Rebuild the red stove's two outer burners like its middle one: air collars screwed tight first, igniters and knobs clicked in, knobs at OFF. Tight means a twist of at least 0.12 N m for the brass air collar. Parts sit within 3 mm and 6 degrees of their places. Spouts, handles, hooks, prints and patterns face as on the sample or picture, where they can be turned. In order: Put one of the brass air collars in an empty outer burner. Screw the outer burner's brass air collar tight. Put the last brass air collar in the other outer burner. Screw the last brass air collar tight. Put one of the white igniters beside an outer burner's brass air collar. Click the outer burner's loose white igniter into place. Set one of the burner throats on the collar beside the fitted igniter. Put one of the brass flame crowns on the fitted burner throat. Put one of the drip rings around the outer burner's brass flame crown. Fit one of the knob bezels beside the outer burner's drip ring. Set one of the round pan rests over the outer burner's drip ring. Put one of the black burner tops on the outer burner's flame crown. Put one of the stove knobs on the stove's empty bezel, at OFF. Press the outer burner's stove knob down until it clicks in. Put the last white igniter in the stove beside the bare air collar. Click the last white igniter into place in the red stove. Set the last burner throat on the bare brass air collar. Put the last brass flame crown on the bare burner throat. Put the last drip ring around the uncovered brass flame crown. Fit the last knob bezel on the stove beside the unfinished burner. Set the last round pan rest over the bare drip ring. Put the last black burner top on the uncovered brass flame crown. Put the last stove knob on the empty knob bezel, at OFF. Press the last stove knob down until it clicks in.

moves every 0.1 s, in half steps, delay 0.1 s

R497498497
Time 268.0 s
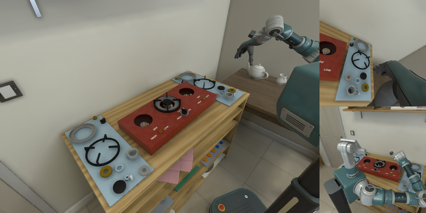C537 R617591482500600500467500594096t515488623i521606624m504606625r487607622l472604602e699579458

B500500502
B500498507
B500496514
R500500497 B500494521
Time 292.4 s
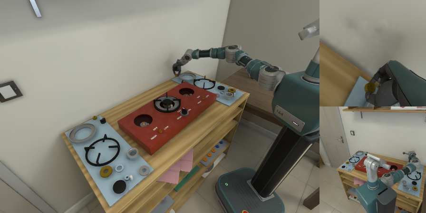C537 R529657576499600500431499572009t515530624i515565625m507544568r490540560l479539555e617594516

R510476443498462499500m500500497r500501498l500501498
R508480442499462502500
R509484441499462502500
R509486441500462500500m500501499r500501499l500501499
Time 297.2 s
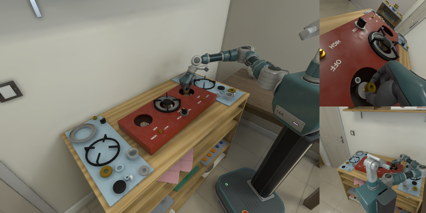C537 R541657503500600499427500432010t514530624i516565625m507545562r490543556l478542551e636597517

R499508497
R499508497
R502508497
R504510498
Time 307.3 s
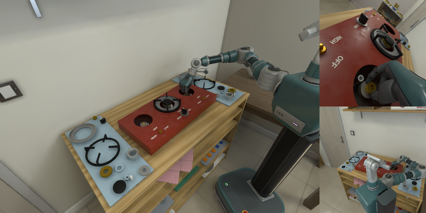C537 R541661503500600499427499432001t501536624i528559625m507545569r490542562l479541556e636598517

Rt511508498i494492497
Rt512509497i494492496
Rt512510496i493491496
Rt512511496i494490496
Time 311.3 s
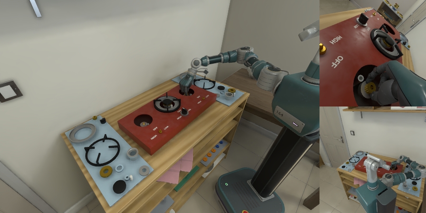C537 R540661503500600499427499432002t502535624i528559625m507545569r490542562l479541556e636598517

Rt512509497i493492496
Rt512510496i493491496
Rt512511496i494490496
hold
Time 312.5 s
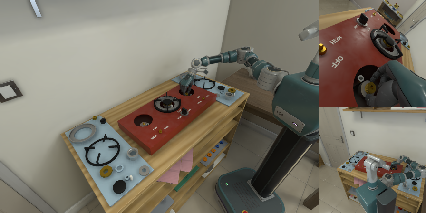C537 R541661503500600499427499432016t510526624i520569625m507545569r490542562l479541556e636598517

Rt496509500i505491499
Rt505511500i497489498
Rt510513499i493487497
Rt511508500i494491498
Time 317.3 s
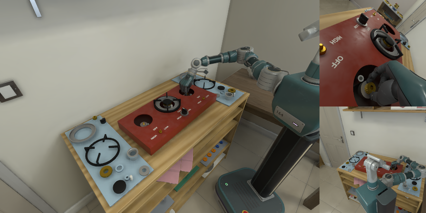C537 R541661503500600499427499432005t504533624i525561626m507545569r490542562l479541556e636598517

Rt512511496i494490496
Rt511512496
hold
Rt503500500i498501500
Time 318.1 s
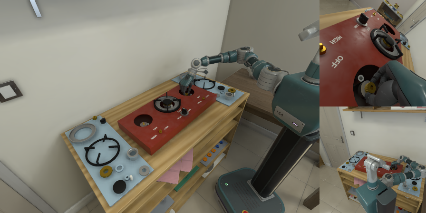C537 R541661503500600499427499432015t516527624i515568625m507545569r490542562l479541556e636598517

R501500498t484506500i514495500
Rt486508500i513492500
Rt494509499i506492499
Rt503511499i498490498
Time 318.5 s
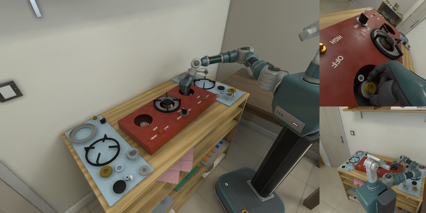C537 R541661503500600499427499432010t500530624i529565625m507545569r490542562l479541556e636598517

Rt510512498i494488497
Rt511508500i494491498
Rt511507500
Rt511507499i495492497
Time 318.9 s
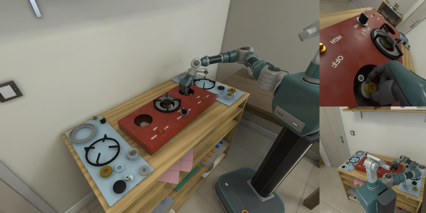C537 R541661503500600499427499432001t501536624i529559625m507545569r490542562l479541556e636598517

Rt511508498i494492497
Rt512508497i494492496
Rt512509497i493491496
Rt513511496i494490496
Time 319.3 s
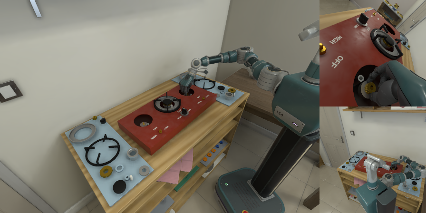C537 R540661503500600499427499432005t504533624i525562625m507545569r490542562l479541556e636598517

Rt512512496i494489496
Rt511513496
Rt504501499i497501500
Rt501498499i499503500
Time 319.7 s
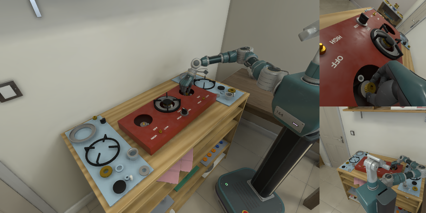C537 R540661503500600499427499432010t514530624i516565625m507545569r490542562l479541556e636598517

Rt500496499i499505500
Rt498497500i501503500
Rt492499500i507501500
Rt486504500i513496500
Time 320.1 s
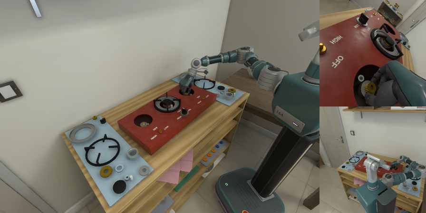C537 R541661503500600499427499432016t515526624i515569625m507545569r490542562l479541556e636598517

Rt485508500i515493500
Rt490509500i510492500
Rt500510500i502491499
Rt508512499i495488497
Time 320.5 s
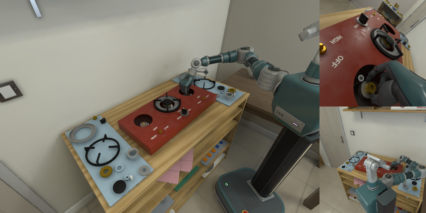C537 R541661503500600499427499432007t499532624i531563626m507545569r490542562l479541556e636598517

Rt511512498i493487496
Rt511507499i494492497
hold
Rt511507499i494493497
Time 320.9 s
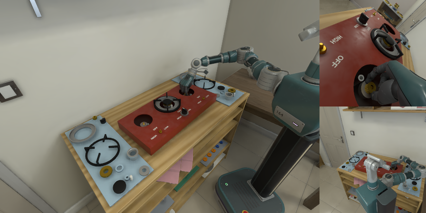C537 R541661503500600499427499432001t501536624i529558625m507545569r490542562l479541556e636598517

Rt512508498i494492497
Rt512509497i493492496
Rt512510496i493491496
Rt511512496i494490496
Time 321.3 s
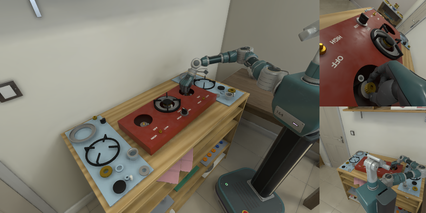C537 R540661503500600499427499432007t507532625i524562626m507545569r490542562l479541556e636598517

Rt510513495
hold
Rt502499499i498502500
Rt501496500i499505500
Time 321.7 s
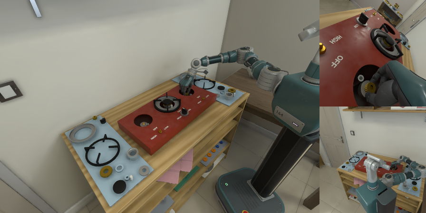C537 R540661503500600499427499432010t515530624i516565625m507545569r490542562l479541556e636598517

Rt500496500
Rt495498500i504503500
Rt488501500i511498500
Rt484506500i515494500
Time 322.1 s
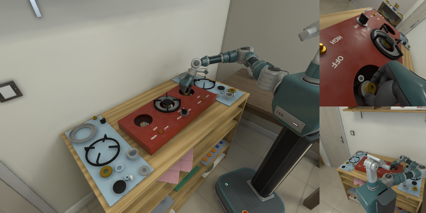C537 R541661503500600499427499432016t515526624i516569625m507545569r490542562l479541556e636598517

R501500498t486508500i512492500
Rt495510500i504491499
Rt505511499i497489498
Rt511513499i493488497
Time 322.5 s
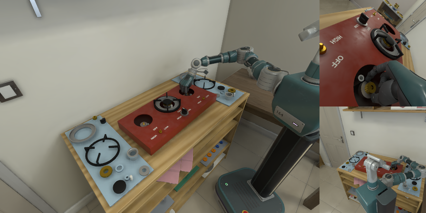C537 R541661503500600499427499432005t498533624i531561625m507545569r490542562l479541556e636598517

Rt512507499
Ri495492497
Rt511507499i495492497
Rt511508498i494492496
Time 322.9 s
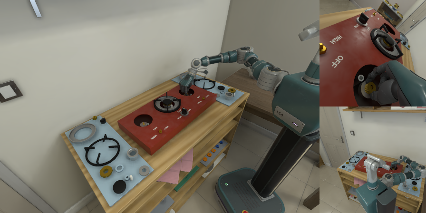C537 R540661503500600499427499432002t502535624i528559625m507545569r490542562l479541556e636598517

Rt511509497i493492496
Rt512510496i493491496
Rt512511496i494490496
Rt511512496i495489496
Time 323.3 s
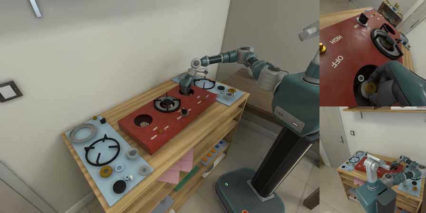C537 R540661503500600499427499432007t507531624i522563625m507545569r490542562l479541556e636598517

Rt509513496
Rt504500500i498501500
Rt502497499i499503500
Rt501496499i499505500
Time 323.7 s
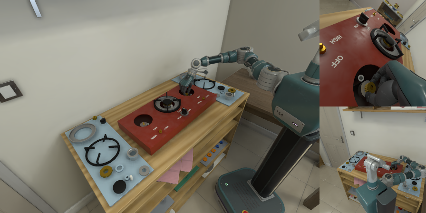C537 R540661503500600499427499432011t515529624i515565625m507545569r490542562l479541556e636598517

Rt498497500i502503500
Rt491500500i509500500
Rt485504500i514496500
Rt485508500i514492500
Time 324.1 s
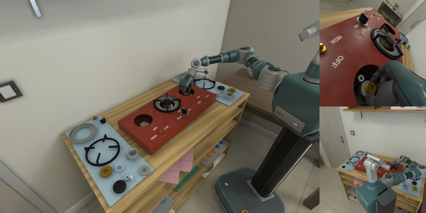C537 R541661503500600499427499432016t512526624i518569625m507545569r490542562l479541556e636598517

Rt492509500i508492500
Rt501510499i500490498
Rt509512499i494488497
Rt510512498i493488496
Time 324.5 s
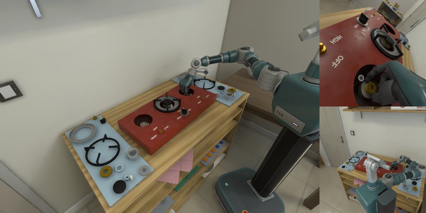C537 R541661503500600499427499432002t499535624i531560625m507545569r490542562l479541556e636598517

Rt511507500i495492498
Rt511507499i494493497
Rt512507499
Rt512508497i493492496
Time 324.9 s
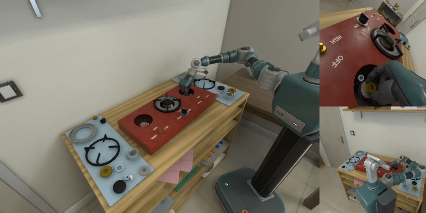C537 R541661503500600499427499432002t502535624i528559625m507545569r490542562l479541556e636598517

Rt512509497i494491496
Rt512510496i493491496
Rt511512496
Rt510513495i496489496
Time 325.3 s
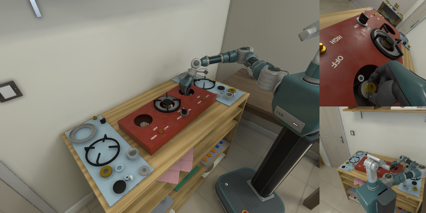C537 R540661503500600499427499432008t509531624i521563625m507545569r490542562l479541556e636598517

hold
Rt503498500i498502500
Rt501496500i499505500
Rt499496500i500504500
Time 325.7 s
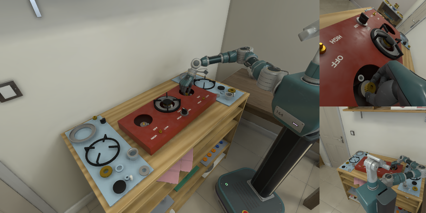C537 R540661503500600499427499432011t515529624i515565625m507545569r490542562l479541556e636598517

Rt494498500i506502500
Rt487502500i512497500
Rt484507500i515493500
Rt488509500i510492500
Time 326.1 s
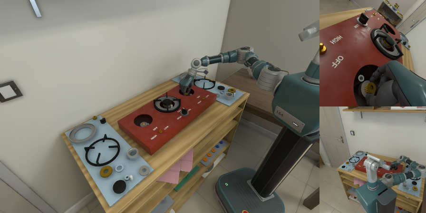C537 R541661503500600499427499432016t509526624i521569625m507545569r490542562l479541556e636598517

Rt497510499i503491499
Rt506512499i496489498
Rt510512498i493488496
Rt511507499i494492497
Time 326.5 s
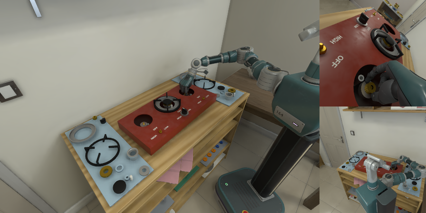C537 R541661503500600499427499432000t500537624i530558625m507545569r490542562l479541556e636598517

Rt511506499
Rt512506499i495493497
Rt511508498i494492496
Rt512509497i493492496
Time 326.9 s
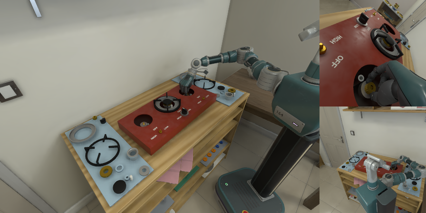C537 R540661503500600499427499432003t503534624i527560625m507545569r490542562l479541556e636598517

Rt512510496i493491496
Rt512511496i494490496
Rt511512496i496489496
hold
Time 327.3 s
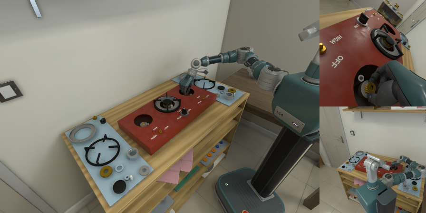C537 R540661503500600499427499432009t510530624i519564625m507545569r490542562l479541556e636598517

Rt503500500i498501500
Rt501497499i498504500
Rt501496499i499504500
Rt497497500i503503500
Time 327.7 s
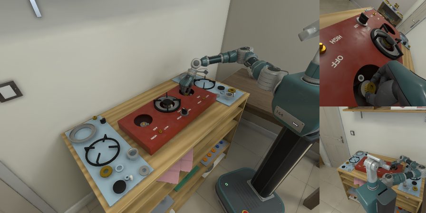C537 R540661503500600499427499432013t515528624i515567625m507545569r490542562l479541556e636598517

R501500498t490500500i510499500
Rt484505500i514495500
Rt485509500i513492500
Rt493509500i506492500
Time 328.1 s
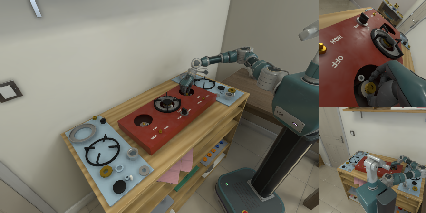C537 R541661503500600499427499432014t506527624i524567625m507545569r490542562l479541556e636598517

Rt504511499i499490498
Rt510512499i494488497
Rt512508499i494491497
hold
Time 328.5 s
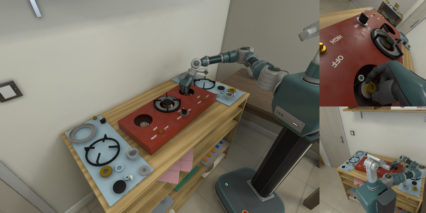C537 R541661503500600499427499432000t501537624i529558625m507545569r490542562l479541556e636598517

Rt511507499i495492497
Rt511507498i494492496
Rt512508497i494492496
Rt512509497i493491496
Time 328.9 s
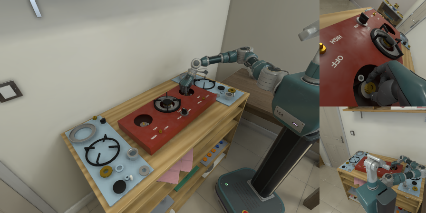C537 R540661503500600499427499432004t504534624i527560625m507545569r490542562l479541556e636598517

Rt512511496i494490496
Rt511512496i494489496
Rt510513496
Rt505500500i497501500
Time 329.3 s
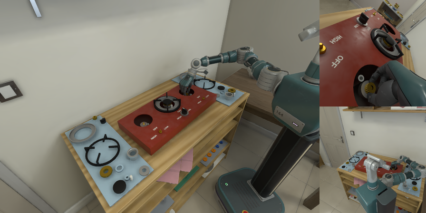C537 R540661503500600499427499432010t511530624i518564625m507545569r490542562l479541556e636598517

Rt503498499i499503500
Rt501496499i499505500
Rt499497500i502503500
Rt492499500i507501500
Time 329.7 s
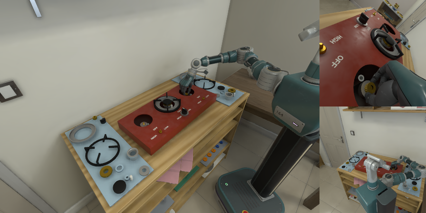C537 R541661503500600499427499432014t516527624i515568625m507545569r490542562l479541556e636598517

Rt486504500i513496500
Rt484508500i514493500
Rt490509500i509492500
Rt499510500i501491499
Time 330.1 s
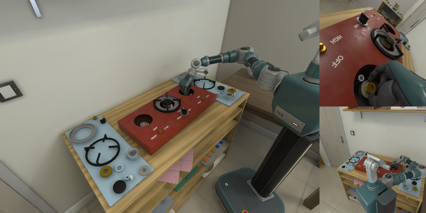C537 R541661503500600499427499432011t502529624i527566625m507545569r490542562l479541556e636598517

Rt508512499i495488497
Rt510512498i493488496
Rt511507499i495492497
Rt511506499i495492497
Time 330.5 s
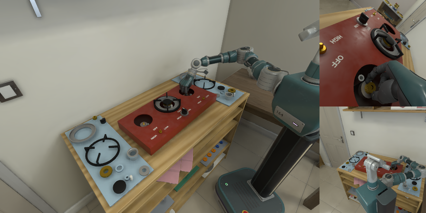C537 R541661503500600499427499432000t501537624i529558625m507545569r490542562l479541556e636598517

Rt512506499i495492497
Rt512508498i494492497
Rt512509497i493492496
Rt512510496i493491496
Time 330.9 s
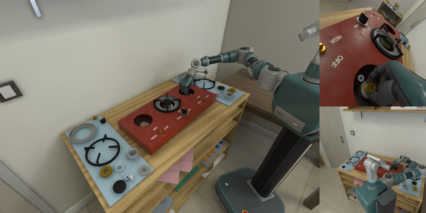C537 R540661503500600499427499432005t504533624i526561625m507545569r490542562l479541556e636598517

Rt512511496i494490496
Rt511513496i496489496
hold
Rt503499499i498501500
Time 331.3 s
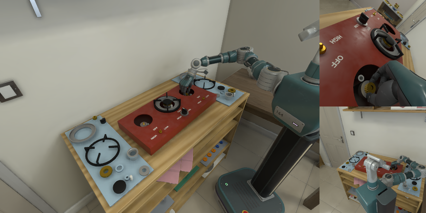C537 R540661503500600499427499432010t513530624i517565625m507545569r490542562l479541556e636598517

Rt502496499i499504500
Rt500496499i500504500
Rt495498500i505503500
Rt488502500i511499500
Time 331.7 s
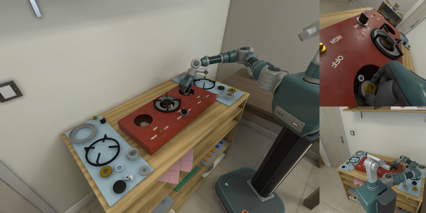C537 R541661503500600499427499432015t516527624i515568625m507545569r490542562l479541556e636598517

Rt484506500i514494500
Rt486508500i512492500
Rt496509500i505491499
Rt505511500i497489498
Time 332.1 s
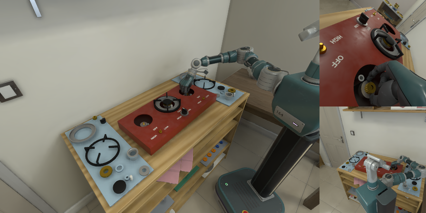C537 R541661503500600499427499432009t500530624i530564625m507545569r490542562l479541556e636598517

Rt511513499i493488497
Rt511508500
Rt511507499i495492497
Ri495492497
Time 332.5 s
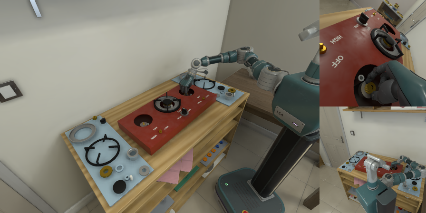C537 R541661503500600499427499432001t501536624i528558625m507545569r490542562l479541556e636598517

Rt511508497i494492496
Rt512508497i493492496
Rt512509496i493491496
Rt512511496i494490496
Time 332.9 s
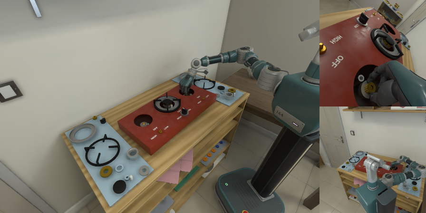C537 R540661503500600499427499432006t505533624i524562625m507545569r490542562l479541556e636598517

Rt511512496i495489496
hold
R503498499500500500500t505500500i497501500
Rt504497500i498504500
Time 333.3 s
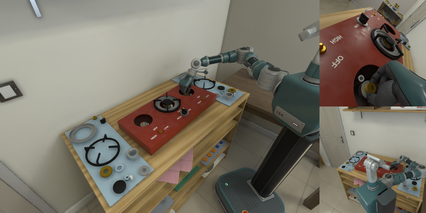C537 R540661502500600499427499432010t512530624i516564625m507545569r490542562l479541556e636598517

Rt504496500i499505500
Rt499497500i502503500
R501500498t491500500i508500500
Rt485505500i514496500
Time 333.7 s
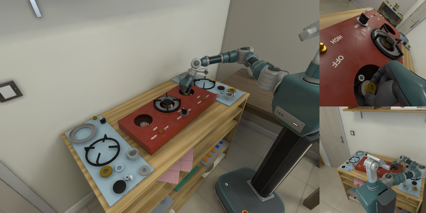C537 R541661503500600499427499432016t515526624i515569625m507545569r490542562l479541556e636598517

Rt485508500i514493500
Rt492509499i508492499
Rt502510499i500490498
Rt509512498i494488497
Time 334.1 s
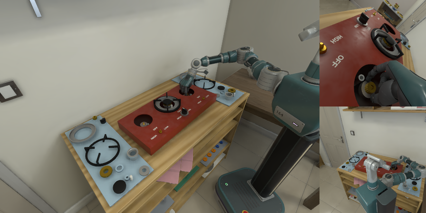C537 R541662503500600499427499432006t498532624i531563625m507545569r490542562l479541556e636598517

Rt510511499i493488497
Rt511507500i495492498
Ri495492497
Rt512507499i494493497
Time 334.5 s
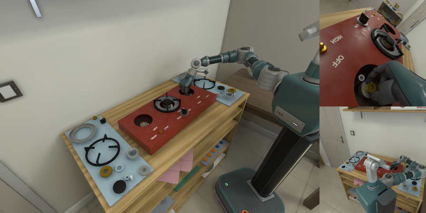C537 R541661503500600499427499432001t501536624i528558625m507545569r490542562l479541556e636598517

Rt512508497i493493496
Rt514508497i493492496
Rt515509496i494491496
Rt515510497i494491497
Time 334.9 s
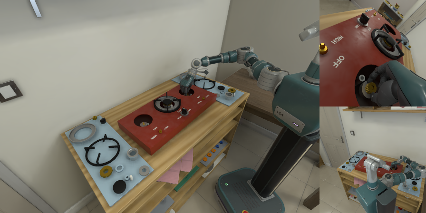C537 R541662502500600499427499432005t503533624i523561625m507545569r490542562l479541556e636598517

Rt515511497i495490497
Rt515512497
Rt512508499i498493498
Rt512500500i498501499
Rt512495501i497507500
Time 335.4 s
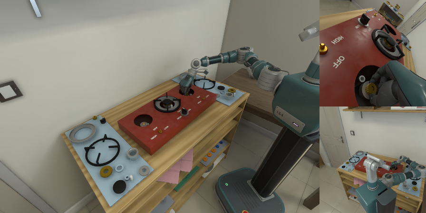C537 R541662502500600498428499431008t504531623i517563625m507545569r490542562l479541556e635598517

Rt511495501
Rt505497500i499504500
Rt500498500
Ri501501500
